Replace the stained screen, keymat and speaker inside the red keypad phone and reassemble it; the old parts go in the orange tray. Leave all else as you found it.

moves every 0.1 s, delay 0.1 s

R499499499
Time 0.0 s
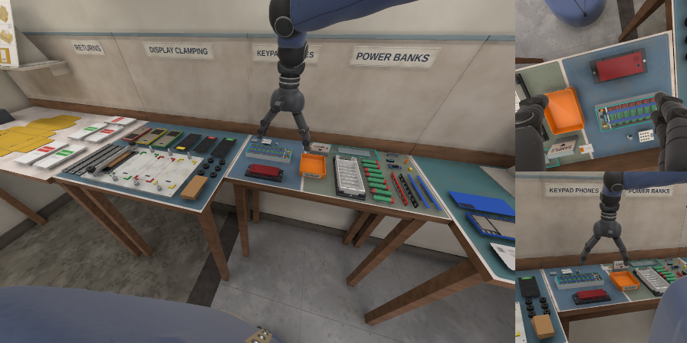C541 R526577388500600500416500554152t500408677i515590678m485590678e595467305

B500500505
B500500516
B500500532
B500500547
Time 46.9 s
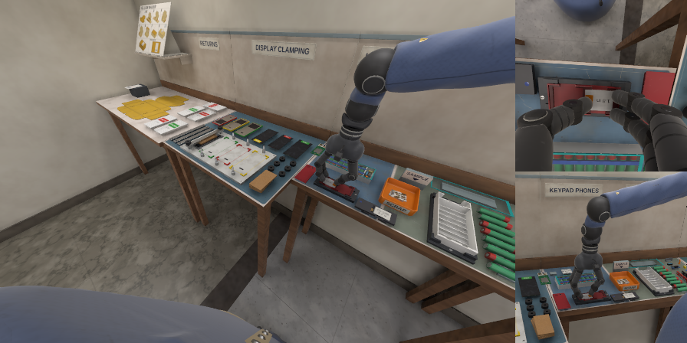C541 R571606367498600502423497564027t500475676i515525678m485525678e642488288

R508485512t500497501
R513487522t500502499m500501500
R519492532t500503499e492500508
R524496538e490502511
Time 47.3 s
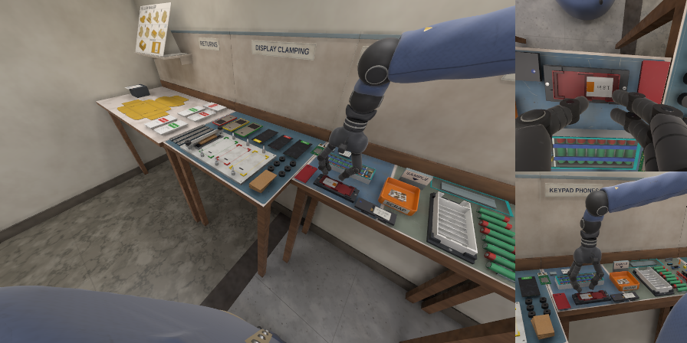C540 R574601372498600502423497564033t500470677i515526678m485526678e641486288

R526498540e489505514
R526499540e488507516
R526499540e486507518
R526499540e484508520
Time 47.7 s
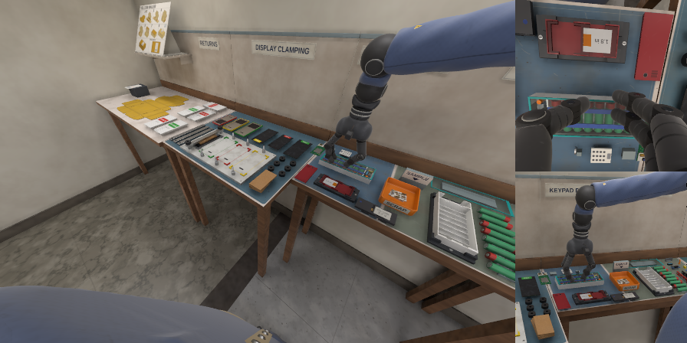C541 R585600389497600501423497564032t500472677i515526678m485526678e636487293

R526499541e482509521
R525499540
R523501535
R519503529501500498500
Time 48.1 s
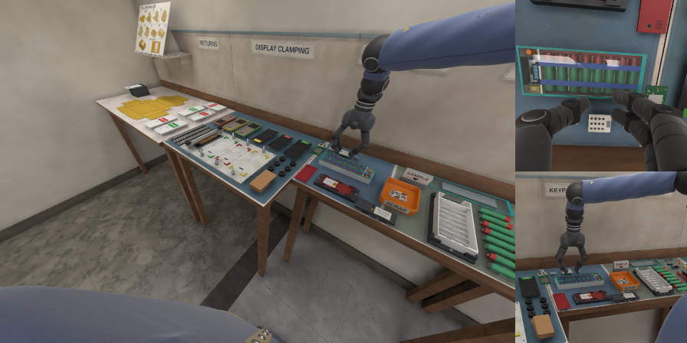C541 R597600406497600501423497564032t500472677i515526678m485526678e628490301

R512505520
R506506511
R502505504
R500501501
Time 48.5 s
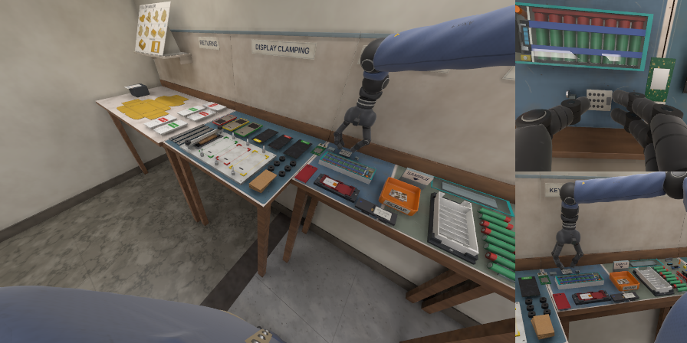C541 R603602415498600501423498564032t500472677i515526678m485526678e623494307

hold
hold
R500502500
R500505501
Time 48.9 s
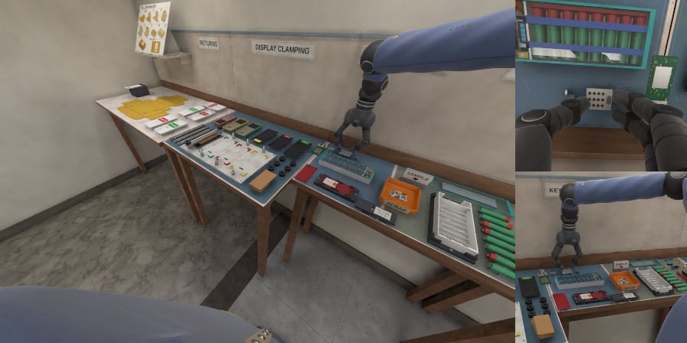C541 R604603416499600501423498564032t500472677i515526678m485526678e624494307

R500506501
R500505501
R499505500
R499505500
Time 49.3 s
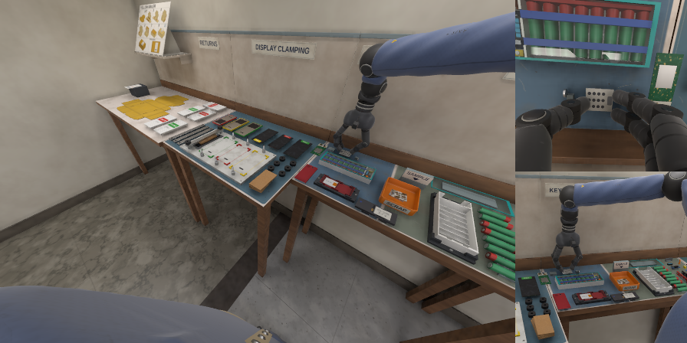C541 R604605416499600501423498564032t500472677i515526678m485526678e624496308

hold
hold
Rt500504500i500496500m500495500
Rt500505500i500495500
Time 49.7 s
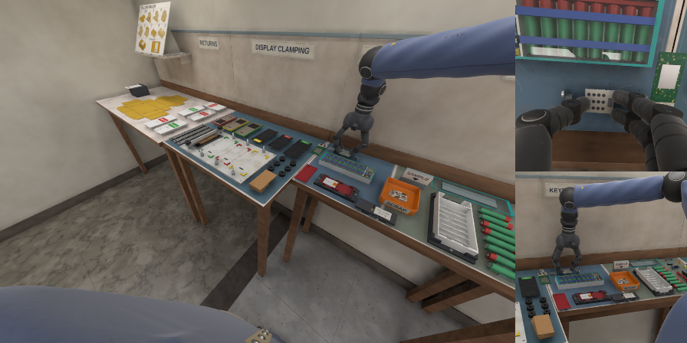C541 R604607416499600501423498564031t500472677i515526678m485526678e624497308

Rt500505500m500495500
Rt500502499i500498499m500498499
Rt500506498i500495498m500495498
Rt500509496i500492497m500492497
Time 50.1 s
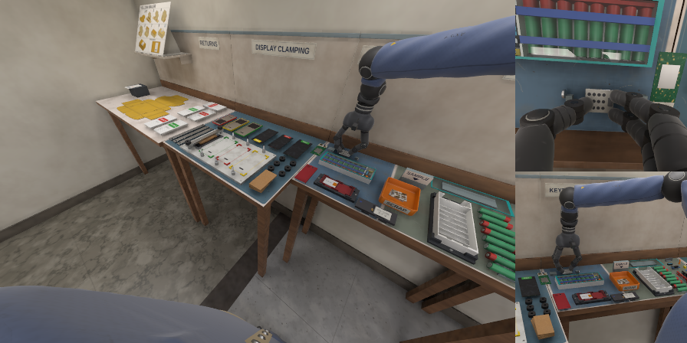C541 R604607416499600501423498564023t500477676i515522678m485522678e624497308

Rt500511496i500491497m500491497
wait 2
R499497499
R498494499
R498488497
R496484493e499491496
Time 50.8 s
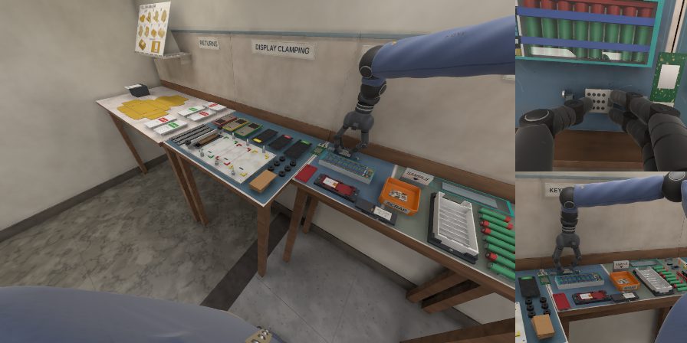C541 R604606416499600501423498564023t500477676i515522678m485522678e624496308

R492483482e506487489
R487486471e514487483
R484491462e521490478
R482495457e524493477
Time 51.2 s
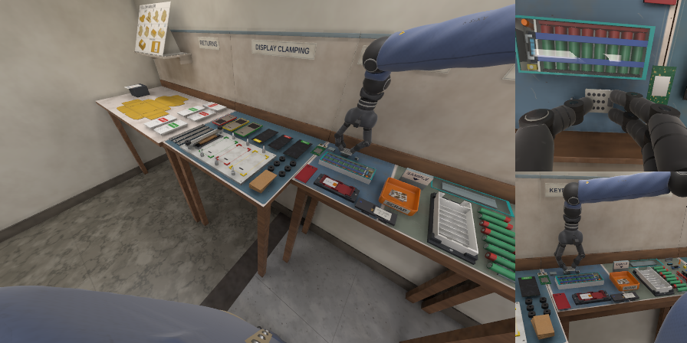C541 R602601409499600502423498564023t500477676i515522678m485522678e628491302

R481499454e524496477
R481499455499500501500e522496477
R481499455e520496478
R480498454e519497479
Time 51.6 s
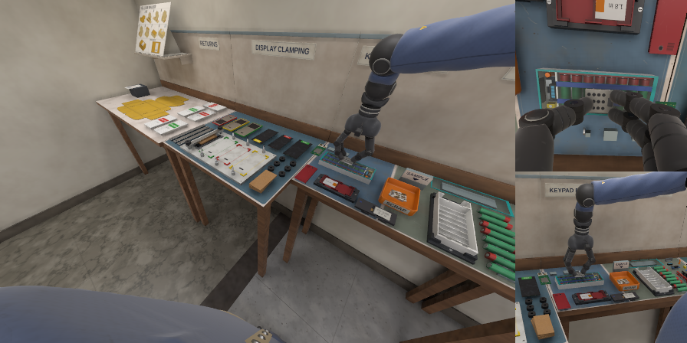C541 R594600391499600502423498564023t500477676i515522678m485522678e638487291

R480499454e517498480
R481499455e516499481
R483500460e514500484
R485502467e511501488
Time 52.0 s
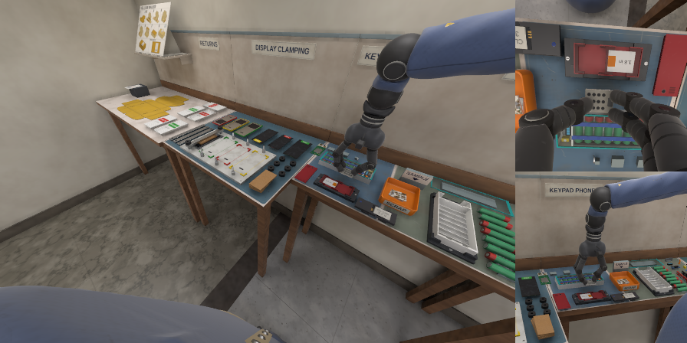C541 R586600371499600502423498564023t500477676i515522678m485522678e645484282

R489505477
R493506486
R496503494
hold
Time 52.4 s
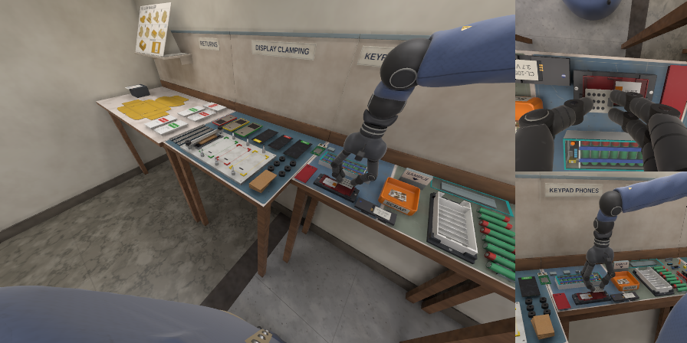C540 R582602361499600502423498564023t500477676i515522678m485522678e648485278

hold
R499499499
hold
R497501498
R494503496
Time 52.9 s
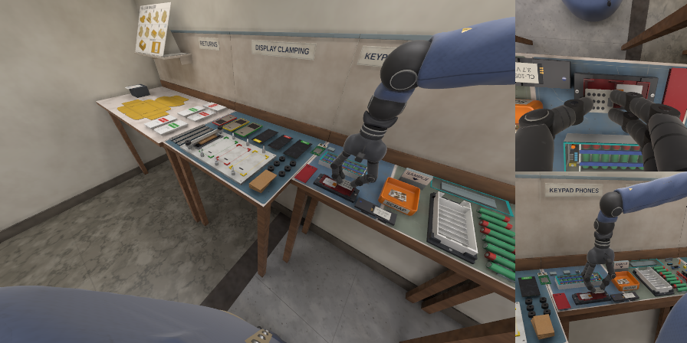C540 R582602360498600501423498564023t500477676i515522678m485522678e649485278

R494504495
R496503497
R497503498
R498504499
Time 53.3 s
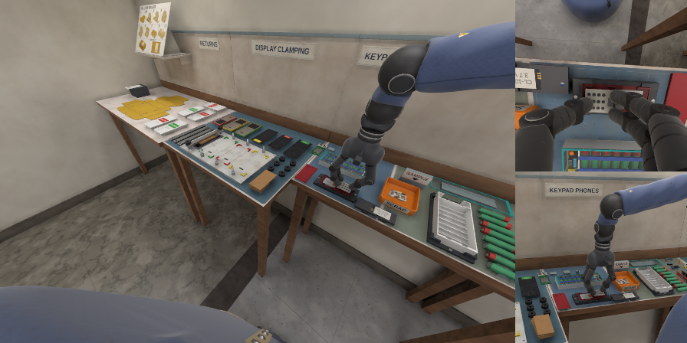C540 R580604359498600501423498564023t500477676i515522678m485522678e649486279

R499503500
R499502500
hold
hold
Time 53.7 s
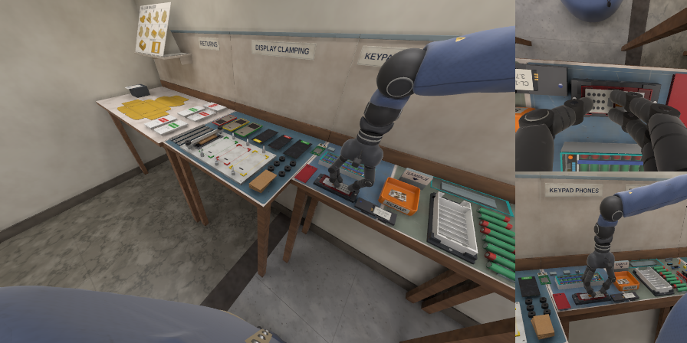C540 R580606359498600501423498564023t500477676i515522678m485522678e649487279

hold
R499500500t500510497i500492498m500492498
Rt500505499i500497499m500496499
Rt500499500i500501500m500501500
Rt500497500i500503500m500503500
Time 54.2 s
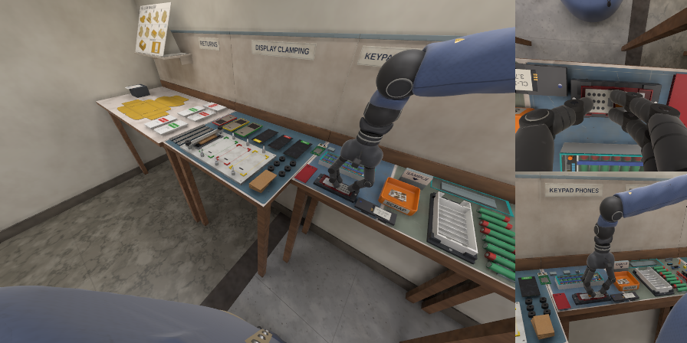C540 R580606359498600501423498564023t500477676i515522678m485522678e649487279

Rt500496500
Rt500496501
Rt500496501m500502500
R499499499t500495501
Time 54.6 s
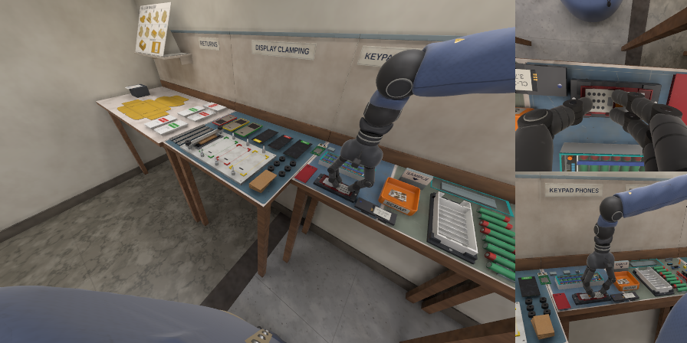C540 R580606359498600501423498564026t500476676i515525678m485524678e649487279

hold
Rt500495502
Rt500495502
R499495500500496500500t500498501i500499500m500499500
R499489503500490500500t500503499i500496499m500496499
R498485512500484500500t500510497i500492498m500492498e490489503
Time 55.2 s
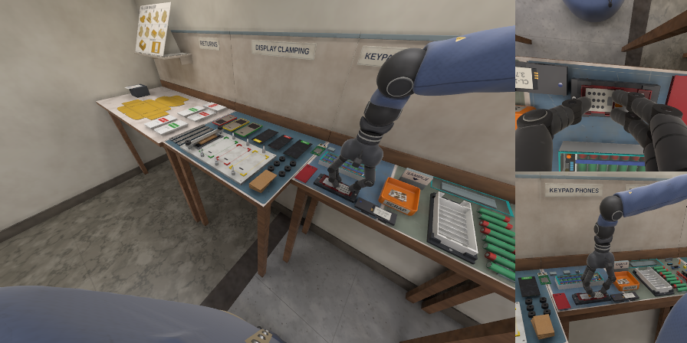C541 R580605359498600501420498560029t500473677i515525678m485525678e649487279

R497485525500478499500t500512496i500491497m500491497e481488512
R495489539500473499500t500500501i500500501m500500501e474491522
R495495549500470499500t500494503i500504502m500504502e468495530
R495498554500469499500e464497533
